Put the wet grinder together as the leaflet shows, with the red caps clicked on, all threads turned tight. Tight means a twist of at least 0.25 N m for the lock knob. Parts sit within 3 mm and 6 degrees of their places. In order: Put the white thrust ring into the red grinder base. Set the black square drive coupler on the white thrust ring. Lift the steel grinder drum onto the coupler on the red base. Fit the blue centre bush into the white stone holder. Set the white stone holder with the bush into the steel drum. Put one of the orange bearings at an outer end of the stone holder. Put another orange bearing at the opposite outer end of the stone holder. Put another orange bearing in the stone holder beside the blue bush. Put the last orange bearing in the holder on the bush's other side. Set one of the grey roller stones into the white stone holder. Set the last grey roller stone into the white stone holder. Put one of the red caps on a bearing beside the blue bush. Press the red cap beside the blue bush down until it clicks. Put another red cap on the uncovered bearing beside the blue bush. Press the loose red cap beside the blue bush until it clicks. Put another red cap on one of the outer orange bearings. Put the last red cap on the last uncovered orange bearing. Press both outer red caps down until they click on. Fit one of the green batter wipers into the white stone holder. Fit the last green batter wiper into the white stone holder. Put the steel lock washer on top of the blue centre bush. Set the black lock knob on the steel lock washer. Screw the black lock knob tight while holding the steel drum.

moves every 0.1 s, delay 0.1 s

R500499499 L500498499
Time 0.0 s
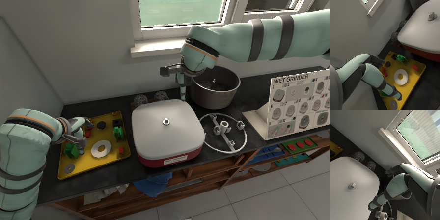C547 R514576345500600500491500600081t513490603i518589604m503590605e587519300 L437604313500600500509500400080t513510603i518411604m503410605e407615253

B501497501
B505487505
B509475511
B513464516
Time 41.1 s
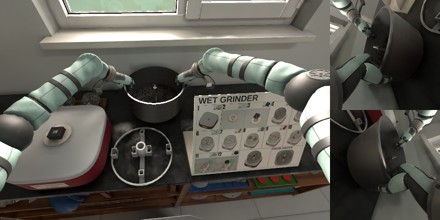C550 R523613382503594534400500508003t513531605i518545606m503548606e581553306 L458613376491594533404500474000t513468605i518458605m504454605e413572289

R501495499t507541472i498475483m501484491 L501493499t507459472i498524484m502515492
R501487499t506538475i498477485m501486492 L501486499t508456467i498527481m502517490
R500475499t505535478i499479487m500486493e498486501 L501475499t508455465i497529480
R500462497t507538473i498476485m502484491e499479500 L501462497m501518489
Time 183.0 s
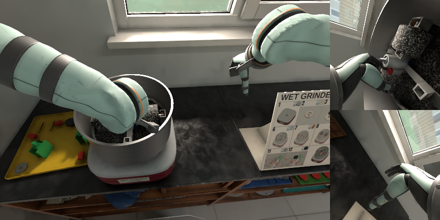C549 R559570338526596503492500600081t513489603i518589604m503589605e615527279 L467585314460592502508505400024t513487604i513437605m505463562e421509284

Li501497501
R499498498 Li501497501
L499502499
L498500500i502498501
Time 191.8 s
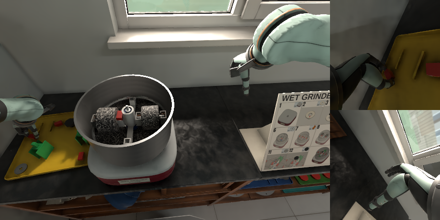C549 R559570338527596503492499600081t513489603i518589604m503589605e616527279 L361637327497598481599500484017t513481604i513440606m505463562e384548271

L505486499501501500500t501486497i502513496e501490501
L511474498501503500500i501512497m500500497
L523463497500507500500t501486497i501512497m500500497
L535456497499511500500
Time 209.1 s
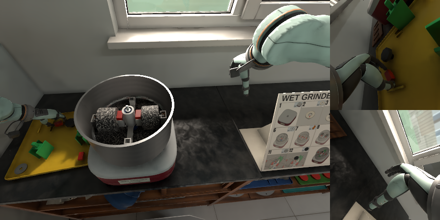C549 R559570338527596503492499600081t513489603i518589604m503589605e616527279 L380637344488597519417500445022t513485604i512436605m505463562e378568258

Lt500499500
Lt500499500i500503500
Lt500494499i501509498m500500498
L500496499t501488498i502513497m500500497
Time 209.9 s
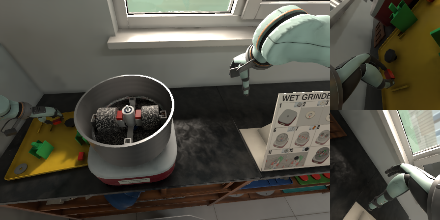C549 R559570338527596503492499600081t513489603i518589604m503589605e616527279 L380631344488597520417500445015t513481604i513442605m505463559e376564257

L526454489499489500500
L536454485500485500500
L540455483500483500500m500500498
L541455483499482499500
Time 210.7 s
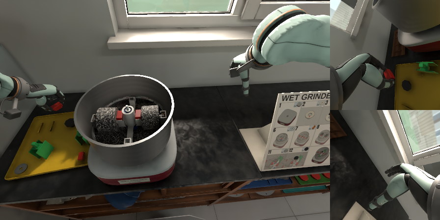C549 R559570338527596503492499600081t513489603i518589604m503589605e616527279 L408593333480597511448499415015t513480604i512442605m506463554e372536244

L540455483500482499500e509482513
L540456483499481500500
L540461484499481500500
L540470484499481499500
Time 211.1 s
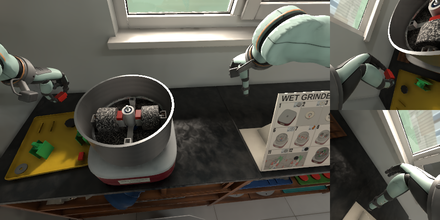C549 R559570338527596503492499600081t513489603i518589604m503589605e616527279 L425574326478597506473499404015t513480604i512442605m506462553e375529249

L541483483499481499500
L539496484499482500500
L528510488500487500500
L517520492500492499500
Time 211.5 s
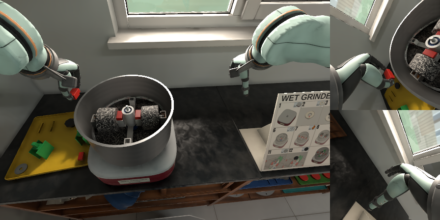C549 R559570338527596503492499600081t513489603i518589604m503589605e616527279 L443567319478597499500499400015t513480604i512442605m506462553e385521263

L507524495
L501522497
L499513498500500500500
hold
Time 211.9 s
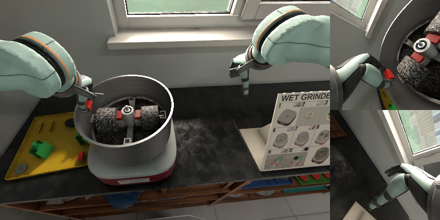C549 R559570338526596503492499600081t513489603i518589604m503589605e616527279 L447577317478598497508499400015t513480604i512442605m506462553e389522269

hold
hold
hold
hold
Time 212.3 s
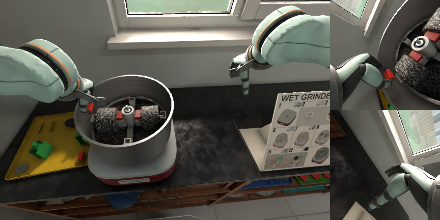C549 R559570338526596503492499600081t513489603i518589604m503589605e616527279 L447578317478598497508499400015t513480604i512442605m506462553e389523269

hold
hold
L499499499
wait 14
L500506499501499499500
L500514498
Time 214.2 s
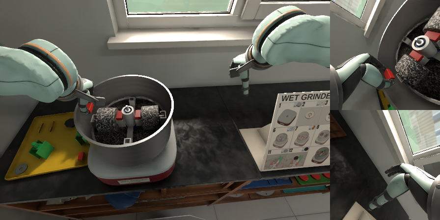C549 R559570338526596503492499600081t513489603i518589604m503589605e616527279 L447578317478598497508499400015t513480604i512442605m506462553e388523269

L499517498501499499500
L499516498501499499500
L500514498501499499500
L500510498
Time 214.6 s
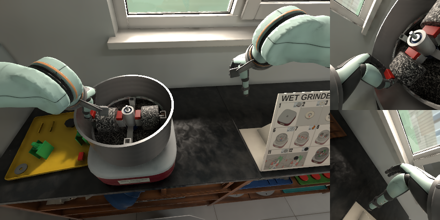C549 R559570338526596503492499600081t513489603i518589604m503589605e616527279 L447585317480598498509500400015t513480604i512442605m506462553e388527270

L500505499
L500501499
hold
hold
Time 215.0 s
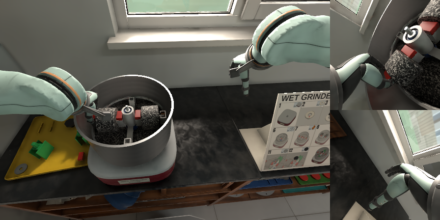C549 R559570338526596503492499600081t513489603i518589604m503589605e616527279 L447588317480598499510501400015t513480604i512442605m506462553e388529271

hold
hold
hold
hold
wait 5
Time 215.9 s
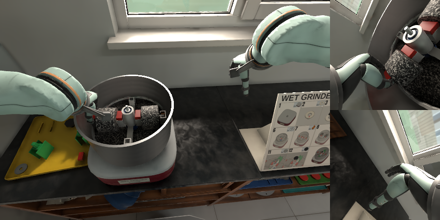C549 R559570338526596503492499600081t513489603i518589604m503589605e616527279 L447588317480598499510501400015t513480604i512442605m506462553e388529271

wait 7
L500501499t500493499i501507499
Lt501500500i500501500
L499501499t500501500i500499500
Lt500502500i500499500
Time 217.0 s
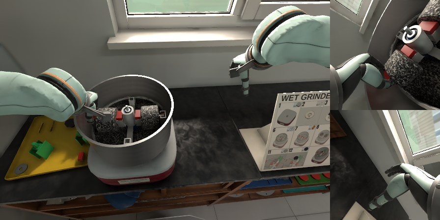C549 R559570338526596503492499600081t513489603i518589604m503589605e616527279 L447589317480598499510501400017t513481604i512441606m506462553e388529271

Lt500502500i500498500
L500497499t500503500i500497500
L500485499t500505500i500495500m500501503
L500471498t500503500m500501506
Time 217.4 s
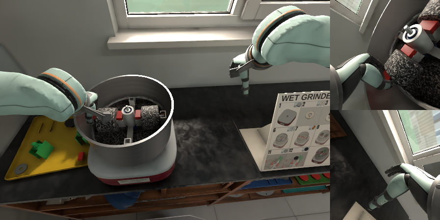C549 R559570338526596503492499600081t513489603i518589604m503589605e616527279 L447588317480598498510500400021t512484604i512439606m506462553e388529271

L499459498t500501500m500501506
L496455497500500499500m500500505
L486465493500499495500m500500504
L475481490501499491500
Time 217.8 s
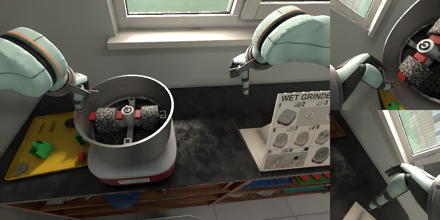C549 R559570338526596503492499600081t513489603i518589604m503589605e616527279 L445572316482598499510500400024t512486604i512435606m506463560e387521266

L467497487501498488500
L465511486501498487500
L471529488500499489500
L479545491500499492500
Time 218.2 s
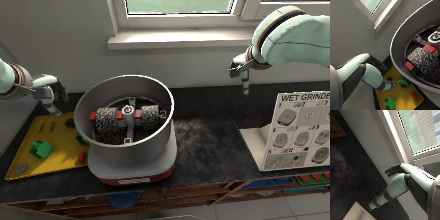C549 R559570338526596503492499600081t513489603i518589604m503589605e616527279 L433573311500600500513500401024t512486604i512435606m506464562e376525247

L484555493500499494500
L485560493501499494500
L484562493501499494500
L485562493501499495500
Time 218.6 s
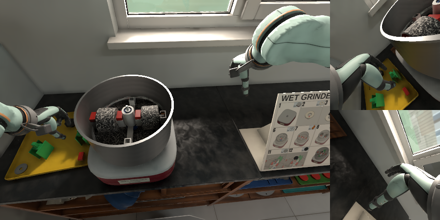C549 R559570338526596503492499600081t513489603i518589604m503589605e616527279 L425598308510600500514499401024t512486604i512435606m506464562e371532237

L488561494501499496500e497521508
L492557495500499497500e498523513
L496544498500500498500e499522514
L499530499
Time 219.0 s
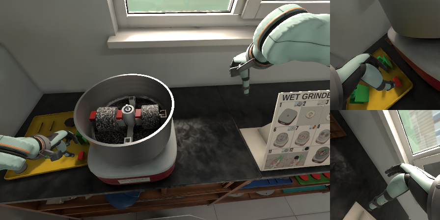C549 R559570338527596503492499600081t513489603i518589604m503589605e616527279 L421624306516599500515498401024t512486604i512435606m506464562e370541239

L500515499
hold
L501498499
hold
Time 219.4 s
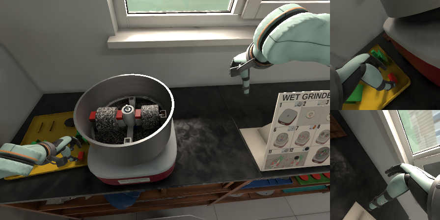C549 R559570338527596503492499600081t513489603i518589604m503589605e616527279 L420630306516599501515498401024t512486604i512435606m506464562e369546242

hold
hold
hold
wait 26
L500502499501498501500
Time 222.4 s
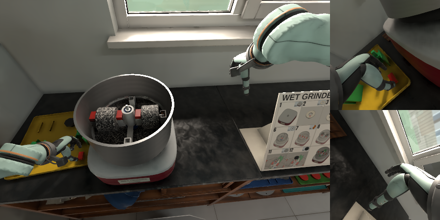C549 R559570338527596503492499600081t513489603i518589604m503589605e616527279 L420630306516599501515498401024t512486604i512435606m506464562e369546242

L500506499502497501500
L500509499
L500511499
hold
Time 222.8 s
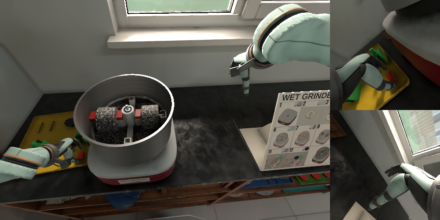C549 R559570338526596503492499600081t513489603i518589604m503589605e616527279 L420634306515599503517500401024t512486604i512435606m506464562e370548243

L500501499
hold
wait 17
L500500499t500496500i500506500
L500501499t500495500
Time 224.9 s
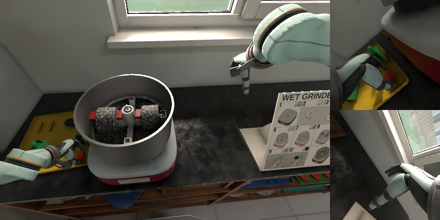C549 R559570338527596503492499600081t513489603i518589604m503589605e616527279 L420635306515599503517500401024t512486604i512435606m506464562e370550243

Lt500495500i500507500
Lt500496500i500506500
Lt501500500i500503500
Lt500495499i501507498
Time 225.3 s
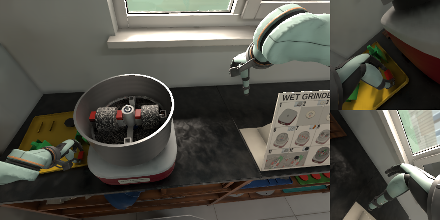C549 R559570338527596503492499600081t513489603i518589604m503589605e616527279 L420636306515599503517500401017t513482605i512441606m506464562e370550243

Lt501489498i502512497m500500497
L501496499t501485497i503514496
L501485499
L501472499t501485496i502514496m500500497
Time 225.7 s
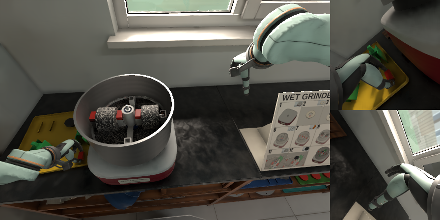C549 R559570338527596503492499600081t513489603i518589604m503589605e616527279 L420636306515599503517500401015t513482605i513443605m506463560e370550243

L502456500
L504444500m500500497
L508438501
L512437502t501486497m500500497
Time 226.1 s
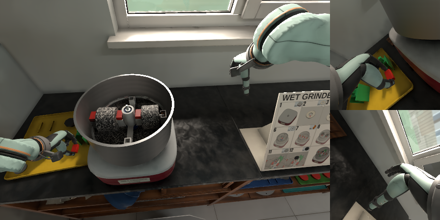C549 R559570338527596503492499600081t513489603i518589604m503589605e616527279 L421618306515599503517500402015t513481604i513443605m506463557e369540238

L514437502500501500500
L513437501
L513437501m500499498
L514439501
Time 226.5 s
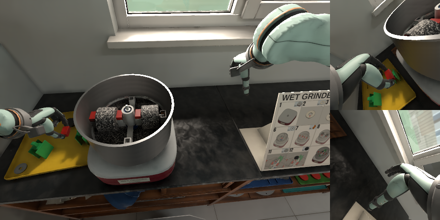C549 R559570338527596503492499600081t513489603i518589604m503589605e616527279 L426591307515599503517501401015t513481604i513443605m506463554e370530233

L515448502e505487510
L520460503499501500500e506487518
L531474505
L543488507500502499500
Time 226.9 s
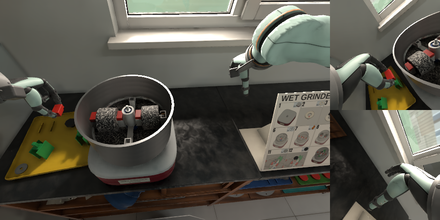C549 R559570338527596503492499600081t513489603i518589604m503589605e616527279 L433569309515599503516500401016t513481604i513443605m506462553e373525237

L553495510500502499500
L560498510500502499500
L562499510500502500500
L563499510500502500500
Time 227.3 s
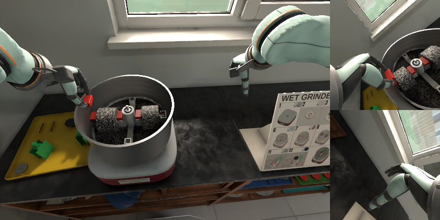C549 R559570338527596503492499600081t513489603i518589604m503589605e616527279 L455566313515599502513499401016t513481604i513443605m506462553e383521259

L563499510500502499500
L561500509501502499500
L557500509501502499500
L550502508500502499500
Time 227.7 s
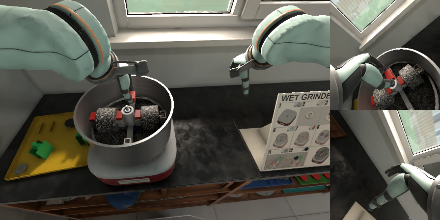C549 R559570338527596503492499600081t513489603i518589604m503589605e616527279 L482566318515599501511499401016t513481604i513443605m506462553e405517280

L536510506t502485497
L521519503501501499500
L508523501
L500523500
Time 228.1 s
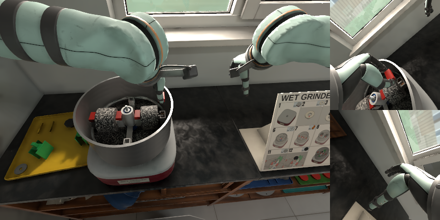C549 R559570338526596503492499600081t513489603i518589604m503589605e615527279 L499571321515599500508499400015t513481605i513443605m506462553e420518289

L498514499
hold
hold
hold
